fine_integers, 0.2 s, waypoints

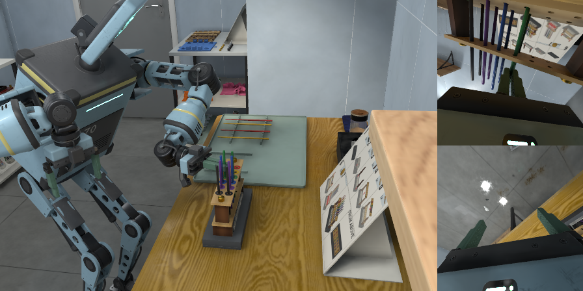R 379 -329 233, 0 0 -100, 25 97 0, 110. L 633 -4 178, 100 0 1, 0 100 0, 6. Base. Camera 1217 -954 804, -48 76 -45, 86 51 -5
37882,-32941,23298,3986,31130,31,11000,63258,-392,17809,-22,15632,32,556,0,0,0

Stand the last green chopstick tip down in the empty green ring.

37885,-32936,23304,3987,31129,30,11000,63259,-393,17804,-17,15626,43,1756,1,-2,0
